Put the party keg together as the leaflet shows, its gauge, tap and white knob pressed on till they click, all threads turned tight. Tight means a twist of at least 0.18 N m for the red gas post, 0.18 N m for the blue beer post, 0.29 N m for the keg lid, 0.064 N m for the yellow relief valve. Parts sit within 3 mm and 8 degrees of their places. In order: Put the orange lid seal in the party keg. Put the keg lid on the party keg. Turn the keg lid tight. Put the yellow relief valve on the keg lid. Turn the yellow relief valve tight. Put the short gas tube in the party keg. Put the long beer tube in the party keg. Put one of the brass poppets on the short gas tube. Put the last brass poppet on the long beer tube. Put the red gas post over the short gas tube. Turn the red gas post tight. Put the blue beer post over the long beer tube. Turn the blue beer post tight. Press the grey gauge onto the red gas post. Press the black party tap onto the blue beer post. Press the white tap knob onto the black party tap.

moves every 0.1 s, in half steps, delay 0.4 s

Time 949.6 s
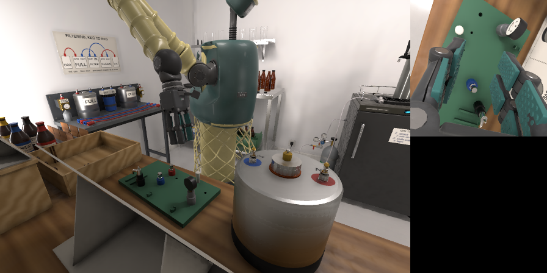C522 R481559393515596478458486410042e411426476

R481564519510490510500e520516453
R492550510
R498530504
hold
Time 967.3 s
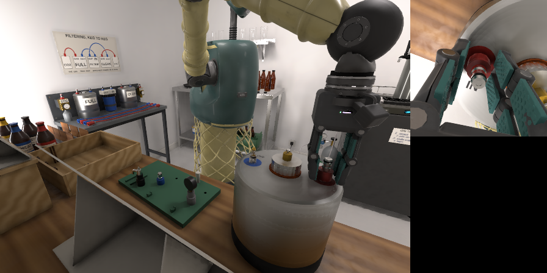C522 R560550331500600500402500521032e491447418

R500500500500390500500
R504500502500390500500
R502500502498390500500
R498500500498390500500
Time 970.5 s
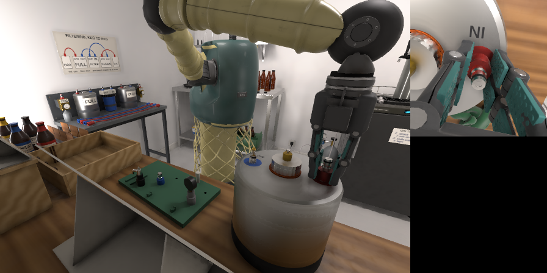C522 R560550331500600500570500428023e472466409

R500500500500608500500
R500500500500610500500
R500500500500610498500
R498500500500610498500e531466515
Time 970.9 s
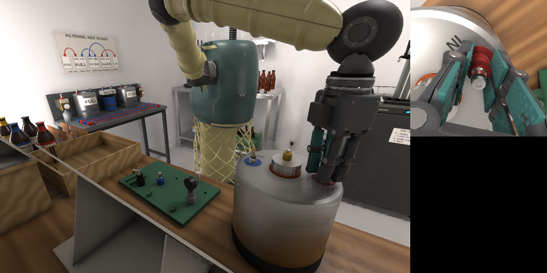C522 R560550331500600500496500400023e476460411

R500500500500610498500
R500500500500612498500
R500500500502612498500e541470518
R500500500500616498500
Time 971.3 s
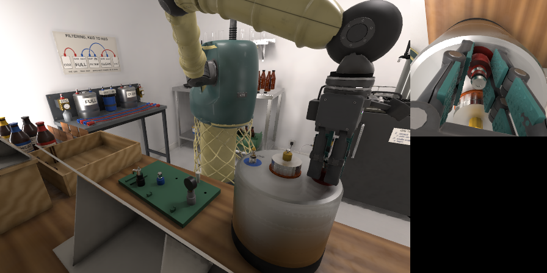C522 R560551331500600500424500435023e482454414

R500500500500616498500
R500500500500614498500
R500500500500614498500e555474524
R500500500500614498500
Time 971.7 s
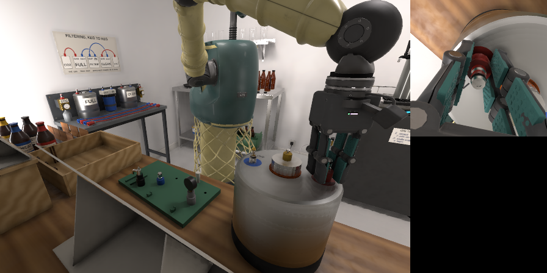C522 R560551331500600500403500523023e493445419

R500500500500588500500
R500500500500544500500
hold
hold
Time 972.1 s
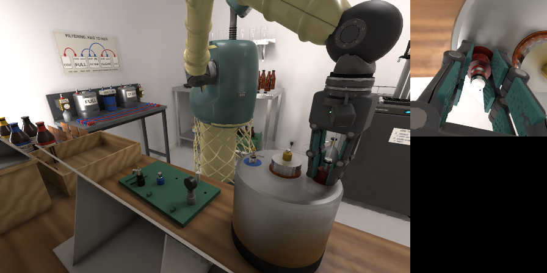C522 R559551331500600500446500584023e501441422

R500500500500500500510
R500500500500500500509
hold
hold
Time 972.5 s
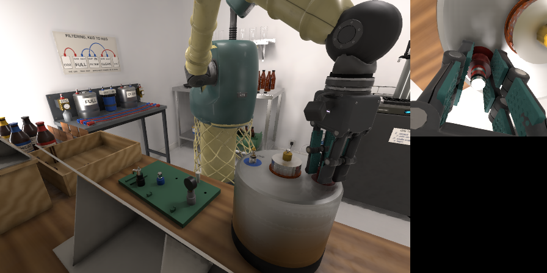C522 R559551331500600500484500599023e507439425

R502498502500492500500
R500498502500452500500
R500498500498408502500e457514484
R498500500498388502500
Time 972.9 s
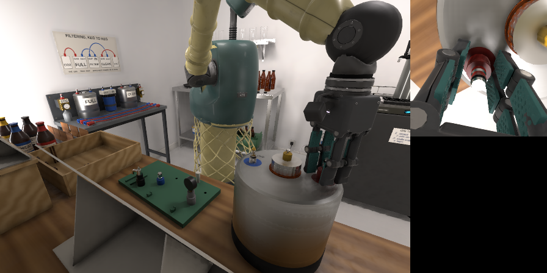C522 R559551331500600500484500599032e507439424

R500500500500386500500e449524478
R500500500500386500500
R502498500500384500500
R500500502500384502500
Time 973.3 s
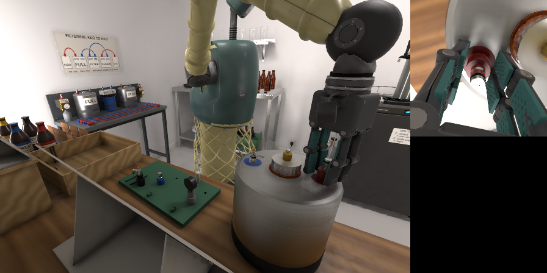C522 R559551331500600500451500587032e502441423

R500502500500388500500e463530482
R500500500500390500500
R500500500498390500500
R500500502498390500500
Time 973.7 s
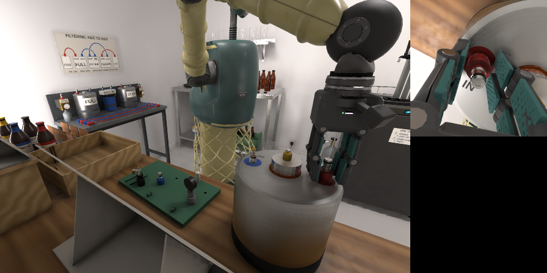C522 R560551331500600500400500508032e488448417

R500502502500392502500e475530487
R502500500500392502500
R504500500500390500500
R500500502500390500500e479528487
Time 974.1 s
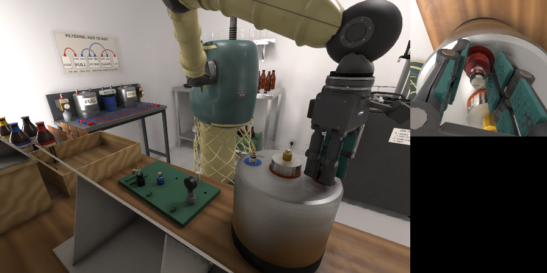C522 R559550331500600500427500431032e480455413

R498500500500392500500
R502498502500392502500
R502500500500394502500
R500500500500396500500
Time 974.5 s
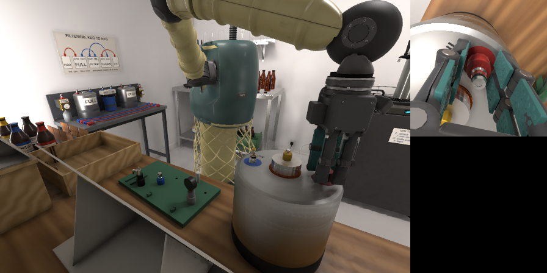C522 R560551331500600500490500400032e476460411

R500500500500398500500
R500500502500396500500e488520493
R502500502500394500500
R502500502498404500500
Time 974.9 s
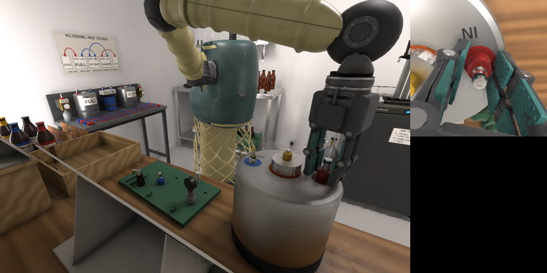C522 R560550331500600500566500425032e472466409

R502500500498440500500
R500498500500478500500
hold
hold
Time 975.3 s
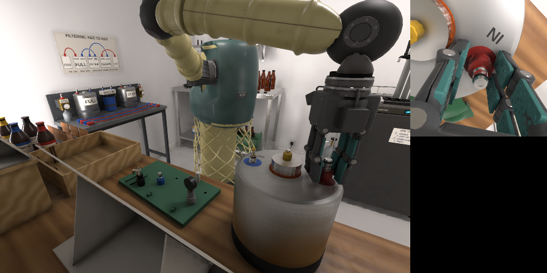C522 R560550331500600500600500493032e469471407

R500500500500500500480
hold
hold
hold
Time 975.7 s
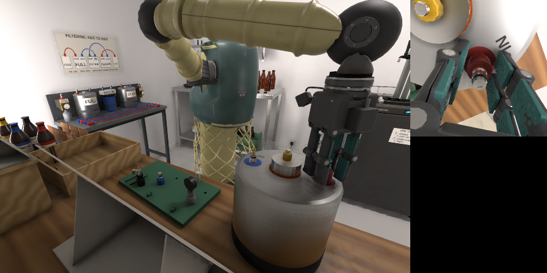C522 R560550331500600500598500520032e468473407

R500500502500508502500
R500500502500544500500
R500500502500582500500
R500502500500600500500
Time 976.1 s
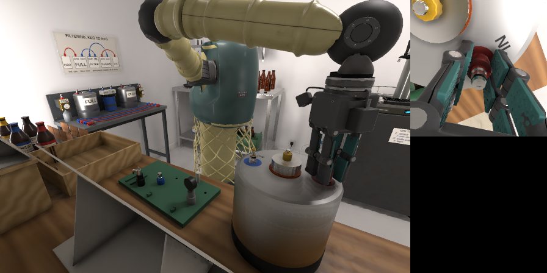C522 R560550331500600500598499520023e469473407

R500502500500602500500e514474509
R500502500500604500500
R498504500500604498500
R498504500500604498500
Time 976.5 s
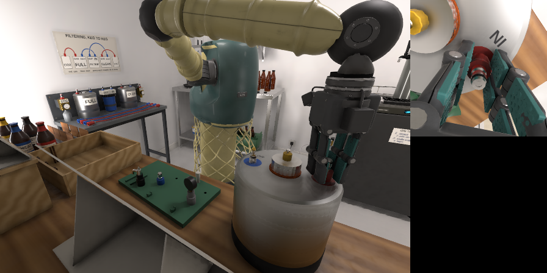C522 R560550331500600500599500489023e469471407

R498504500500604498500e518470511
R500504500500604498500
R500504500500604500500
R500504500502604500500
